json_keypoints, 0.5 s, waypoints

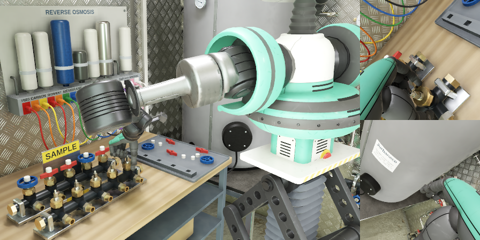R 264 -354 486, -1 0 -100, 88 -48 -1, 96, tips 15 -12 123, 21 106 124, 4 106 125, -13 107 122, -28 104 102. L 432 289 88, -1 0 -100, -100 -7 1, 29, tips 14 -16 125, 15 -77 126, 6 -44 75, -10 -40 66, -22 -39 60. Base. Camera -505 753 597, 77 -56 -32, -58 -81 1
{"right": {"points": [265.8, -354.9, 606.1, 213.4, -326.9, 486.7, 315.4, -382.1, 485.4], "thumb": [15.0, -12.0, 123.1], "index": [21.1, 105.7, 124.2], "middle": [4.0, 106.3, 125.3], "ring": [-12.5, 106.7, 121.6], "little": [-28.2, 104.4, 102.2]}, "left": {"points": [433.2, 289.4, 207.7, 407.5, 287.6, 87.9, 456.6, 291.1, 87.5], "thumb": [14.5, -16.2, 124.7], "index": [15.0, -77.2, 125.7], "middle": [6.3, -43.6, 74.5], "ring": [-9.8, -40.1, 66.2], "little": [-21.6, -39.4, 59.6]}, "base": [0.0, 0.0, 0.000]}

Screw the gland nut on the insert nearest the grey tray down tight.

{"right": {"points": [265.7, -355.5, 605.9, 213.4, -327.4, 486.6, 315.4, -382.7, 485.2]}, "left": {"points": [433.0, 287.7, 207.0, 419.2, 267.7, 87.0, 444.5, 309.5, 87.1], "index": [14.9, -77.0, 125.7], "middle": [6.4, -43.1, 74.3], "ring": [-9.9, -40.2, 65.9], "little": [-21.5, -39.5, 59.6]}}
